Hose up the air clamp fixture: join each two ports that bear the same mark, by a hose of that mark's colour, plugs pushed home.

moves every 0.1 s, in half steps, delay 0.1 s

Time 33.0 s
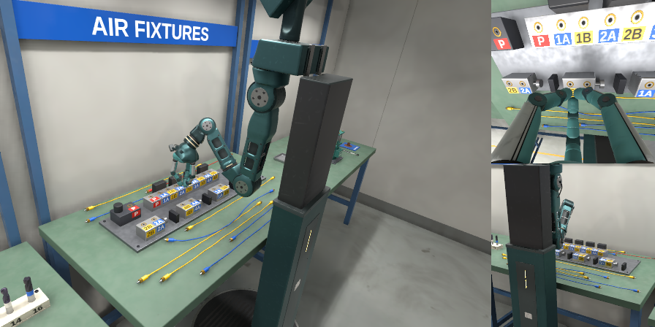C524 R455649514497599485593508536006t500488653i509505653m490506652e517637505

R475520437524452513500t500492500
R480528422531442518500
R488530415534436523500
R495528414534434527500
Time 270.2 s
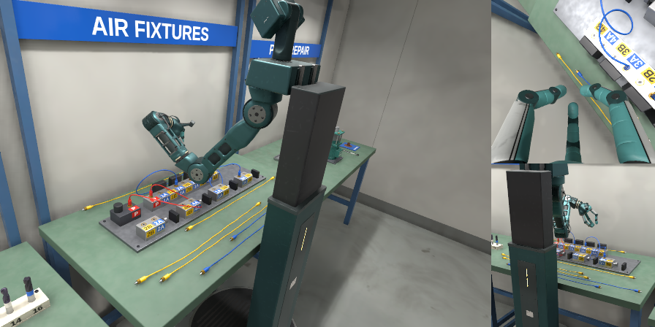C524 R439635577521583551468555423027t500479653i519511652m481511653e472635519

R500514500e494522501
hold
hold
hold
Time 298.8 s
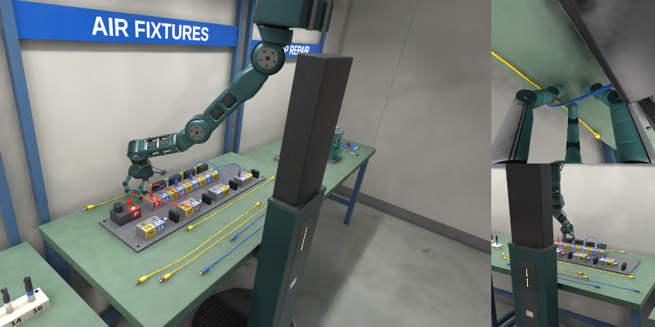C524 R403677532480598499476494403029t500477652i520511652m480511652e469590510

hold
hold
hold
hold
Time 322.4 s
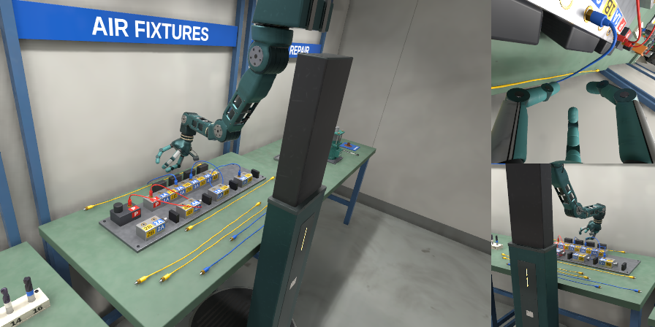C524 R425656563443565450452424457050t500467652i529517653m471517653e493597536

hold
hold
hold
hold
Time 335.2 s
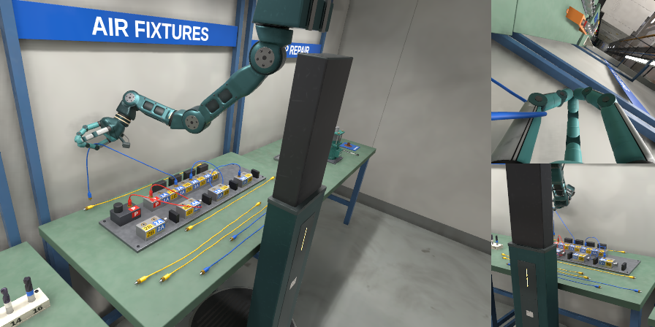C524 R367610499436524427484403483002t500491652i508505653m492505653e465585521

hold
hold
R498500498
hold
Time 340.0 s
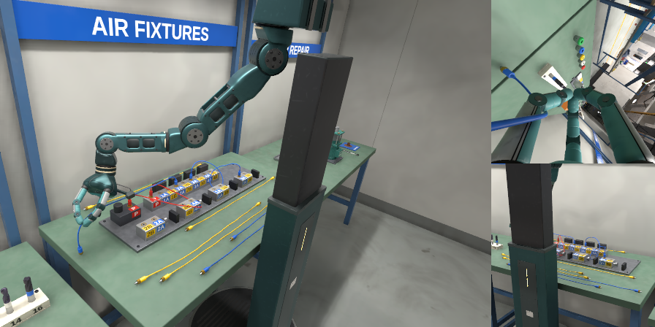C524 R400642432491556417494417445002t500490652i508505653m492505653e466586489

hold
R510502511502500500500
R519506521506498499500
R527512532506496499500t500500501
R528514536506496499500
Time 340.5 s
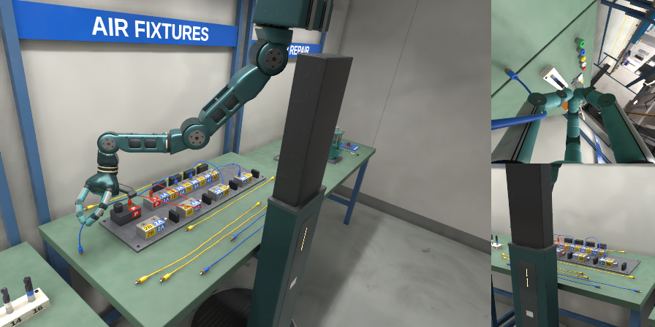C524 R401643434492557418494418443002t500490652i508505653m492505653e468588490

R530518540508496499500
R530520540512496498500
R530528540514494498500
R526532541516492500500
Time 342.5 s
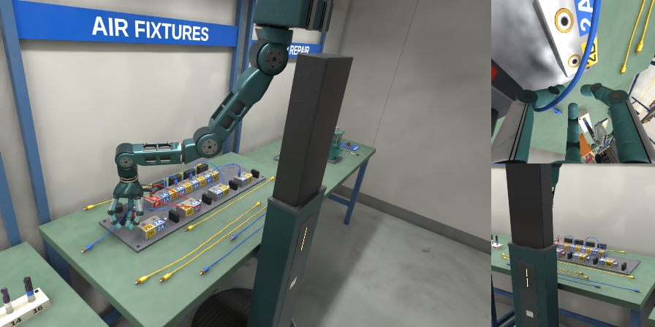C524 R417666462505588453509453412030t500477653i520512652m480512653e478595493

R497500510514498502500
R497498521527496502500
R496494525537494505500
R498490527541494506500
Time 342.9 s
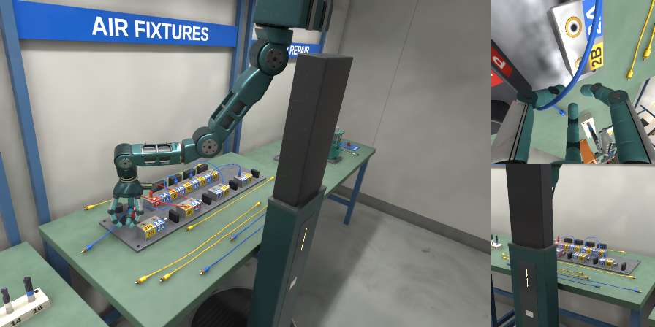C524 R417666466505593465511465407030t500477653i520512652m480512653e478595491

R498484525531494504500
R500476524516496502500
R499464522
R499456518
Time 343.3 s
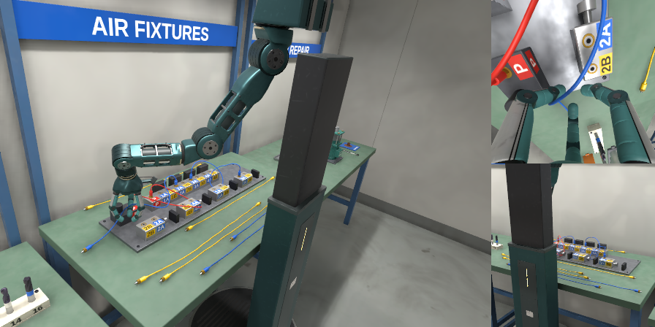C524 R416662471503599483515483403030t500477653i520512652m480512653e478594488

R498452512
R501456506
R500472502
R500490500
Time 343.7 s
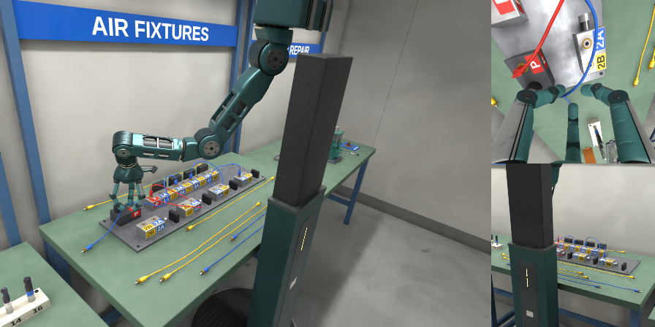C524 R416653473502599483515483403030t500477653i520512652m480512653e479595490

hold
hold
hold
hold
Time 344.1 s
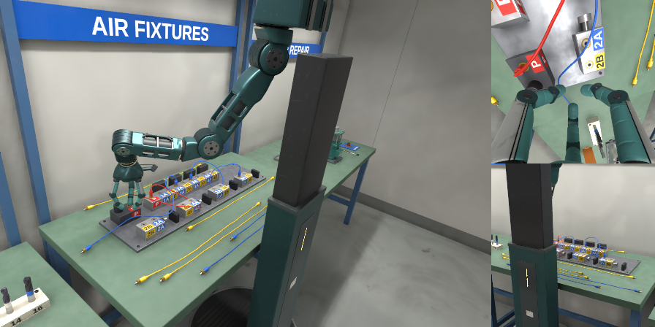C524 R416652474503599483515483403030t500477653i520512652m480512653e479595490

hold
hold
R490480487494506503500t500502500i499499500m502499500
R478462473486514504500t500504499i497498499m504498499
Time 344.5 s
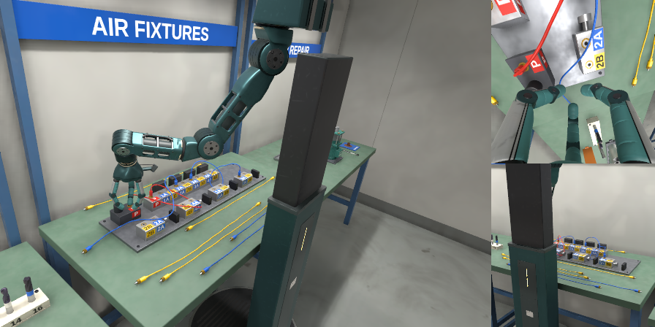C524 R416652473503598483515482403030t500477653i520512652m480512653e479595490

R457450456473528508500t500507497i492496497m508495497
R439452444463542511500t500500499i499500500m501500500
R431454445455556511500t500498501
R432460453453564507500
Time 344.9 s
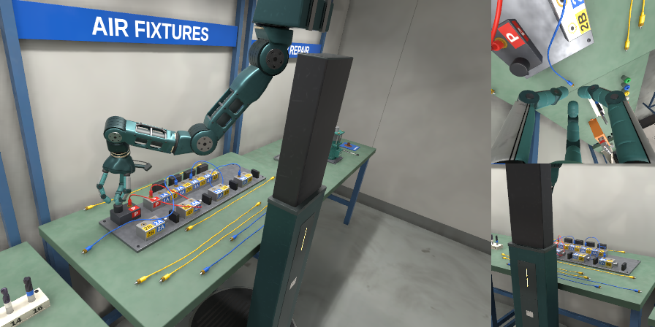C524 R406642463490593464494463407020t500481651i516509651m484509651e474591489

R438460463452570503500
R442456466455572498500
R449452471457572494500
R452446473458572490500
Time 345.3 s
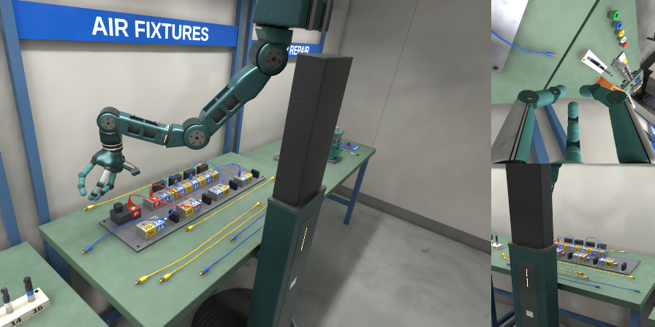C524 R393633454466577446454437438025t500479653i518511652m482510652e468588491

R456442476458572486500
R460438478459572484500
R465436481463570481500
R471436484465566479500
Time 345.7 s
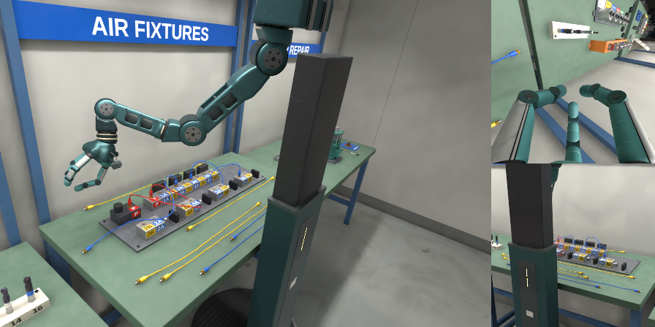C524 R383620449445566449428432489025t500479653i518511652m482510652e465585492

R478440487469556480500
R483450492475546481500
R487464494482534486500
R492476497487524492500
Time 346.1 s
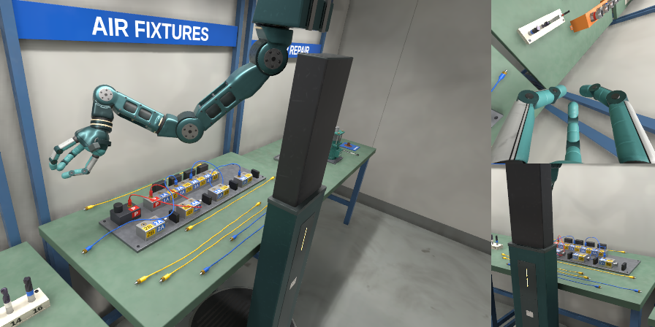C524 R378609447437566459423445531025t500479653i518511652m482510652e462583491

R496488499493512495500
hold
hold
hold
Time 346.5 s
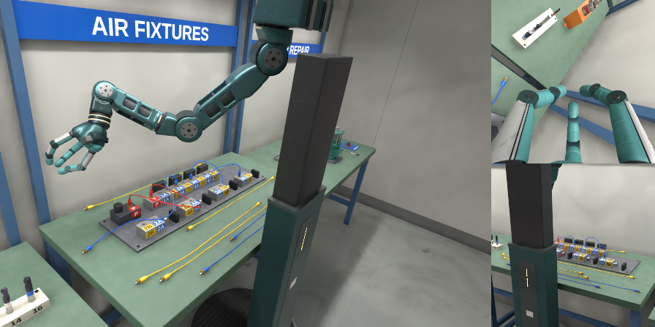C524 R378606446436566461424449539025t500479653i518511652m482510652e461582491

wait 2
R502508500e502510500
R502520500e502524500
R500536500e502538500
R498548500e502546500
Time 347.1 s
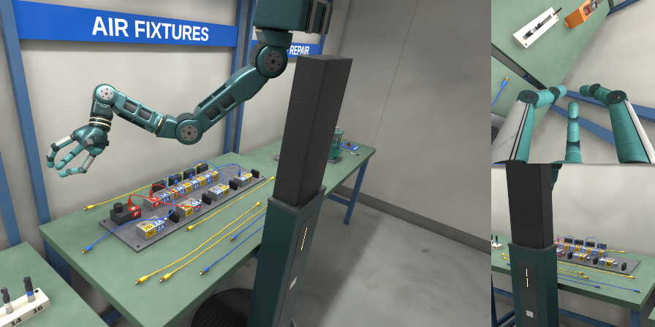C524 R378609446436566461424449539025t500479653i518511652m482510652e462584491

R498558500e504550501
R500554500e504550501
R500548500e502548502
R500542500e500546500
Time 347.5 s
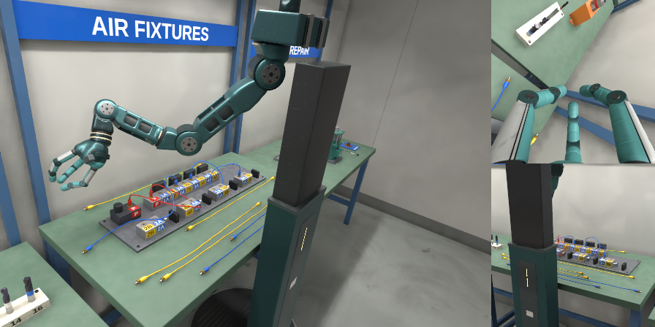C524 R378621446436566461424449539025t500479653i518511652m482510652e462594491

R500544500e500546500
R500544500e502546500
R500544500e502546500
R500542500e500546500
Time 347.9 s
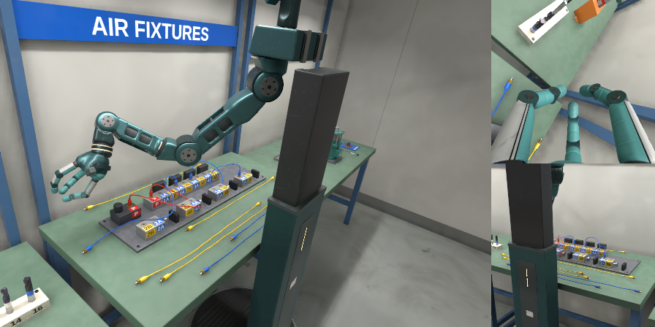C524 R378630446436566461424449539025t500479653i518511652m482510652e462604491

R500534500e498544500
R500522500e498532500
hold
hold
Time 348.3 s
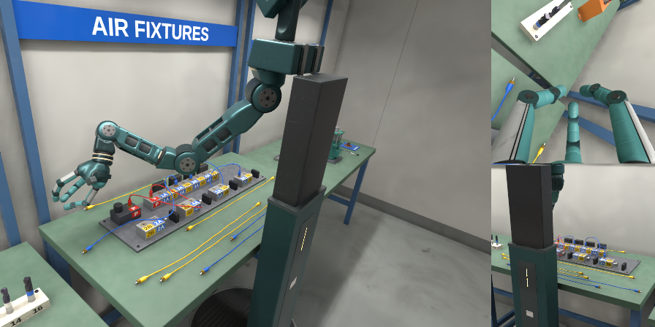C524 R378636446436566461424449539025t500479653i518511652m482510652e461612491

hold
hold
hold
R513508506496496499500
R526520512493490497500
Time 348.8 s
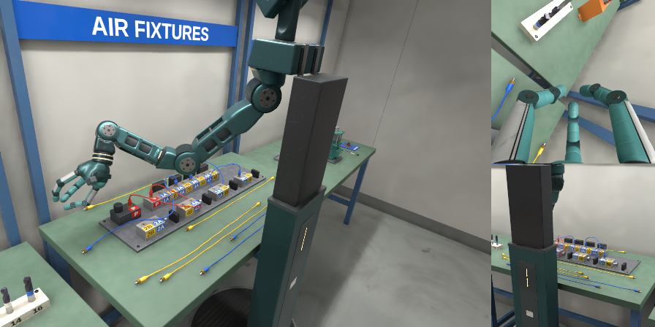C524 R378636446436566461424449539025t500479653i518511652m482510652e461612491

R546554522489482494500
R559586528486476490500
R565608531486474490500
R559608528487478492500
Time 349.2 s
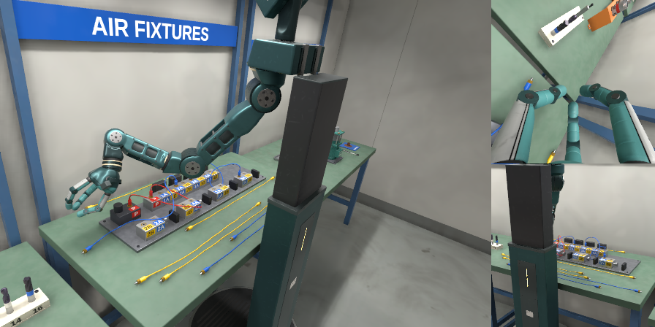C524 R386647450444565449417455534025t500479653i518511652m482510652e467618496

R541600518491486493500
R522582509495492495500
R508560499
R499540496
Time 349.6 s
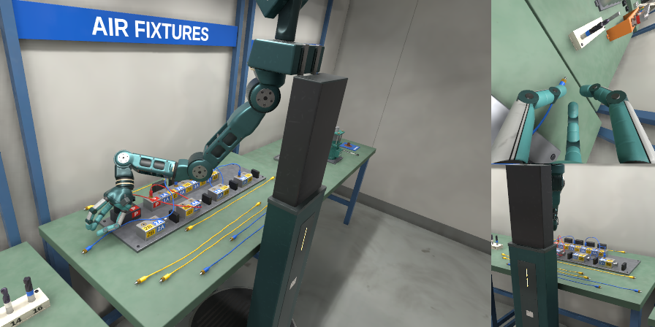C524 R396667454454564439412461527025t500479653i518511652m482510652e472623500

R495520497
R498508498500500500500
hold
hold
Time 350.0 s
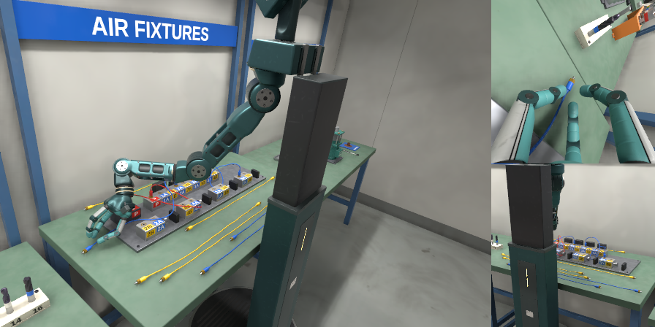C524 R395673453454564438411462526025t500479653i518511652m482510652e471622500

R500500500
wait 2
R488512486496500503500
R478524473493498505500
R478526471495498505500
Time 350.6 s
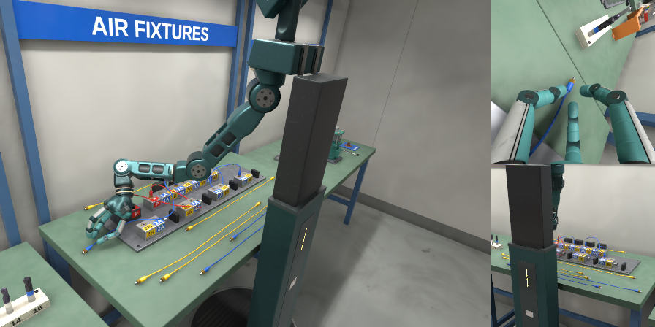C524 R395674452454563438412461527025t500479653i518511652m482510652e471621500

R485524478
R492516487
R495508495t500504499i498499500m502499500
R500508500t500504500i496498500m504498500
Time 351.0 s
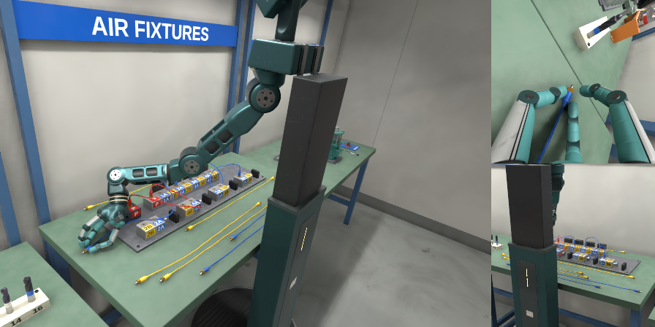C524 R391678447453560436412460527024t500480652i518511652m482510652e465617498

Rt500504500
Rt500504500i496498500m504498500
R502506502t500499500i496498500m499500500
R502506502t500501500i498499499m502499499
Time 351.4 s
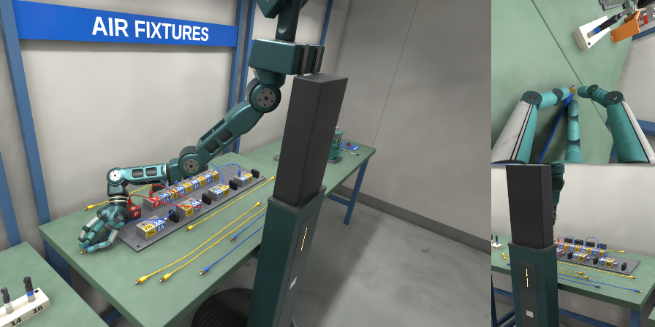C524 R391679447453560436412460527016t500485652i515509652m486508652e465616497

Rt500504498i494497497m506496497
Rt500507497i491495495m510494495
hold
R502502502t500507497m510494495
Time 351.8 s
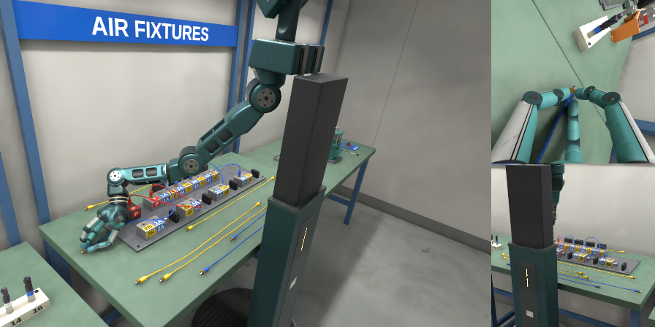C524 R391679447453560436412460527010t500486651i509505650m487507652e465616497

R502496502
R502484502
R500472500t500506498i501501501m508496497
R500466500t500503498i505503502m504498498
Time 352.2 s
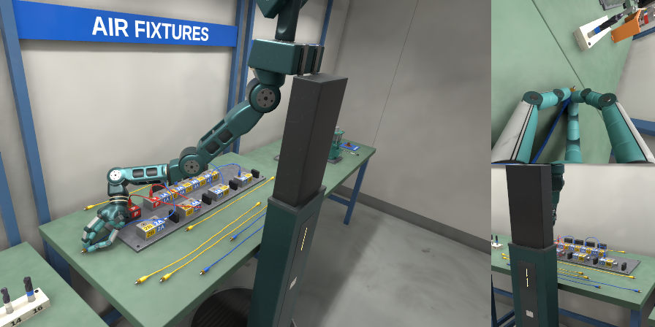C524 R391678447453561436412460527005t500486651i504502647m488507651e466617498

R500464500t500502499i506503503m503498499
R500470500
R500478500t500503499
hold
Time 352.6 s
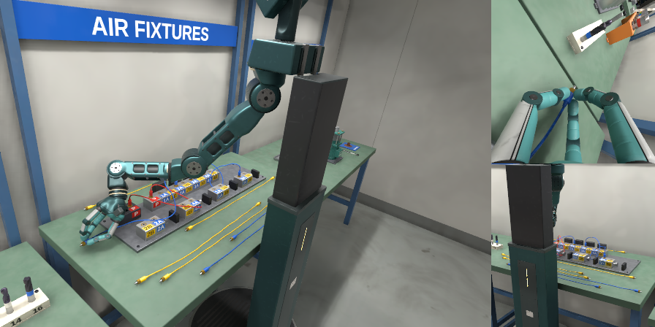C524 R391671447453561436412460527010t500485652i509505650m487507652e467619498

R500496500
hold
hold
R497480492502500500500
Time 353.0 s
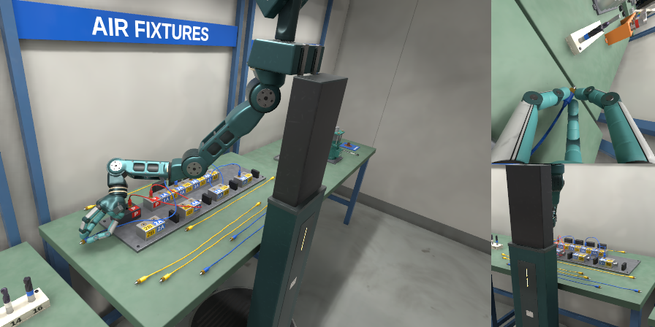C524 R391669447453561436412460527011t500485652i510506650m487507652e467619498

R494460485504500499500
R488442471508500497500
R487438468510498497500
R494466489504500499500
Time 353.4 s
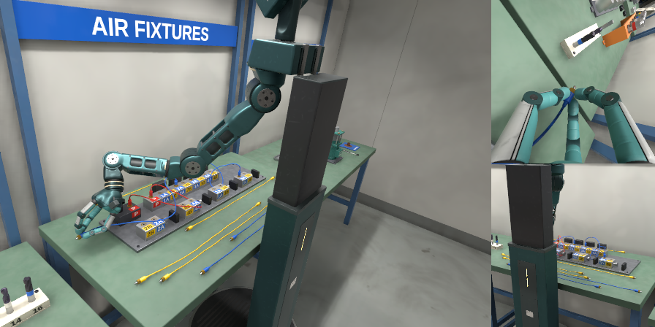C524 R389661443454564438412460525011t500485652i510506650m487507652e466618496

R507506519494500501500
R515526532490502501500t500504499i499499500m504497498
R510522529490500503500m504497498
R506514515m504497498
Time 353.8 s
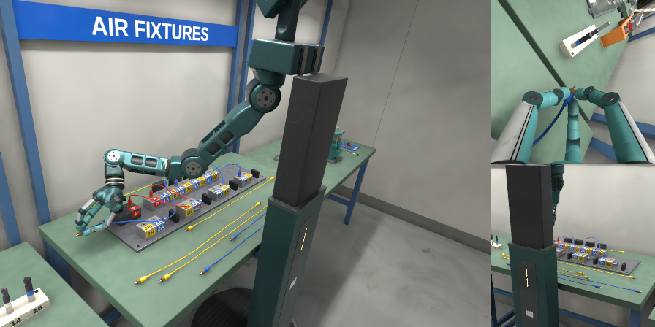C524 R391661446453562437412461527010t500485652i510506650m487507652e467618497

Rm504497498
hold
hold
hold
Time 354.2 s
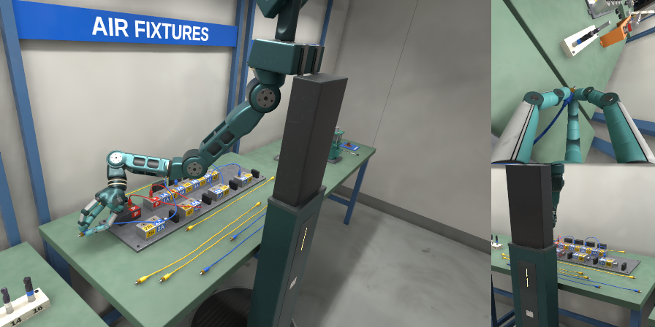C524 R391662447453560435412460527010t500486652i509505650m487507652e468619498

R500498502
R500490502e502490500
R500476500e502476500
R500462500e502464500
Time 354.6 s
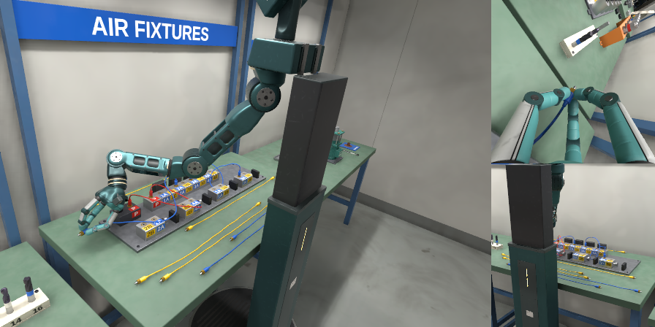C524 R391661447453560435412460527010t500486652i509505650m487507652e468619498

R502450500e502460500
R502448500e502460500
R500454500e502460500
R500464500e502460500
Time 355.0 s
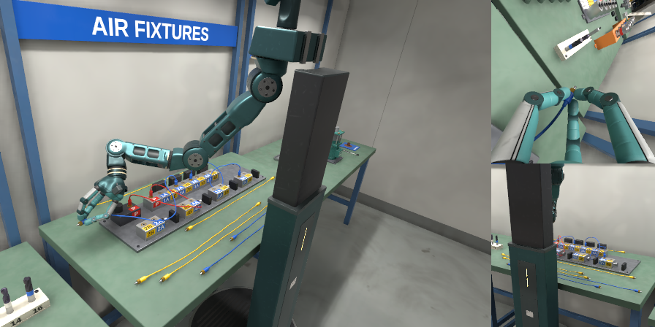C524 R391651447453560436412460527010t500486652i509505650m487507652e468611498

R500462500e502460500
R500462500e502460500
R500460500e502460500
R500460500e502460500
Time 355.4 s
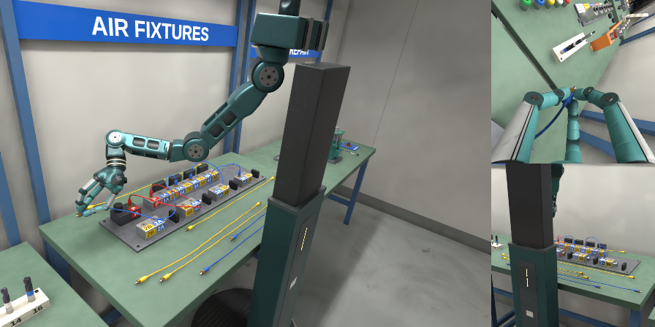C524 R391643447453560436412460527010t500486652i509505650m487507652e468603498

R500460500t500504498i501500500m503497499e502460500
R500460500e502460500
R500464500e502460500
R500474500t500503498m504497498e502460500
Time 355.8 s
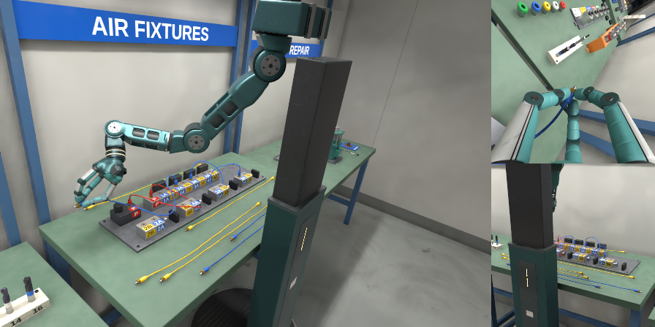C524 R391634447453560436412460527010t500486652i509505650m486508653e468594498

R500488500e502476500
hold
hold
hold
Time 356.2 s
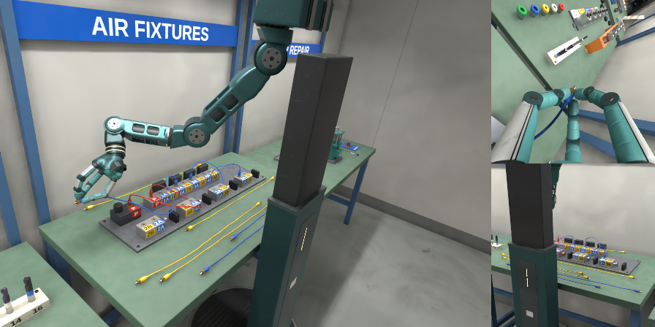C524 R391632447453560435412460527010t500486652i509505650m487508653e468589498

hold
R508494503503494506500
R521492507508486513500
R541502514516474524500
R555516518521462535500
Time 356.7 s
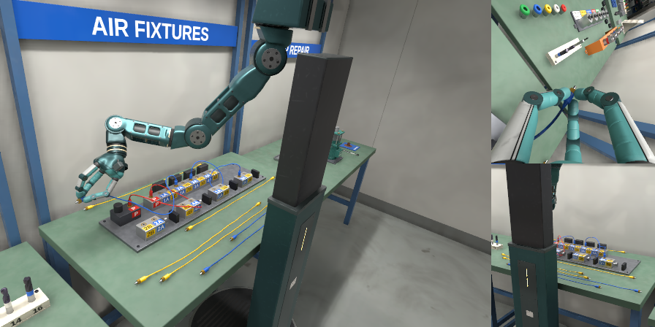C524 R393631448454560435413456522010t500486652i510505650m487508653e470590498

R568528524526452541500
R577534527530448542500t500504498i499499499m505496497
R583534530532446542500t500505498i498499498m506495496
R586532532532442540500i497498498m507495496
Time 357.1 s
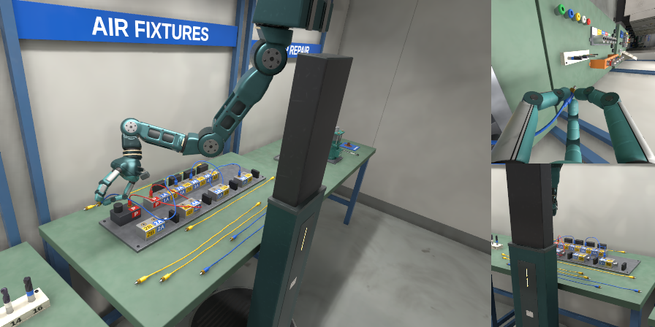C524 R406636453458560431427433486010t500486652i509505650m487508652e482598500

R586528536534440537500t500506497i496498498m508494496
R587526540537440533500t500507496i496498498m509494495
R585522544538440527500t500508496m509494495
R584520546542438522500m509494495
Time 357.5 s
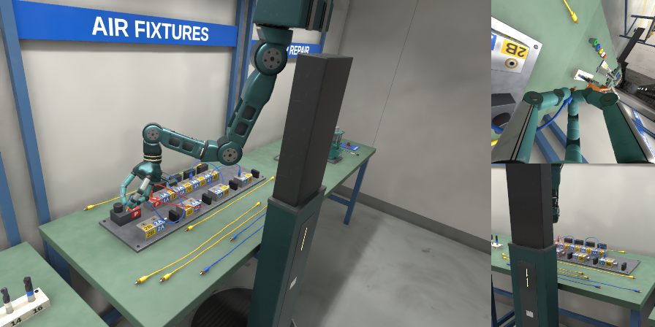C524 R424643460470567431462426444006t500486651i506503648m488507652e499604501

R580518549543438518500t500507497m509494495
R578516551544438512500
R575512554547440505500
R573512554549440503500
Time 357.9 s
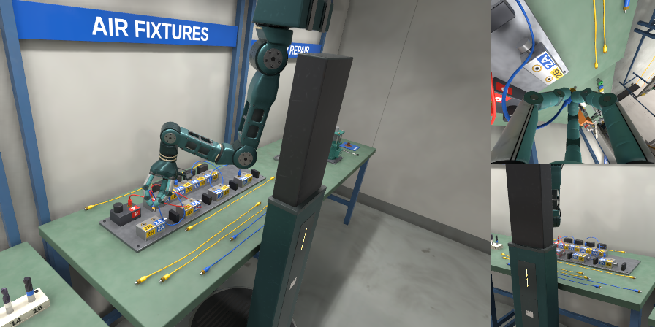C524 R442647471488583445503445417005t500486651i504503647m488507652e511607503

R569514555548440499500
R563518555550442497500t500506497i501501501m507495496
R549534558550448495500t500503499i504502503m504497498
R534550554544454496500i505503503m503497499
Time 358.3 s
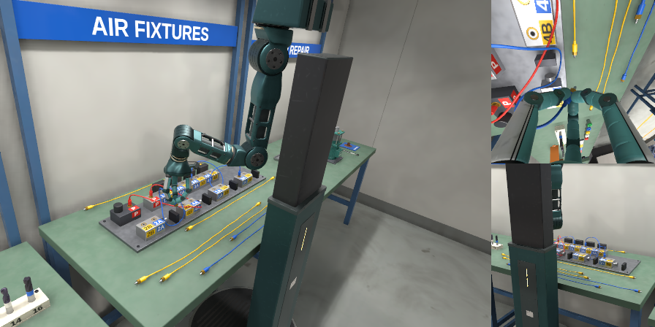C524 R456650484505597476541476412005t500486652i504503647m488507652e520607505

R518564538530468496500m504497498
R507566519516484498500m503497498
R499554506506494499500m503497498
R494534501t500504498i499500500m504496498
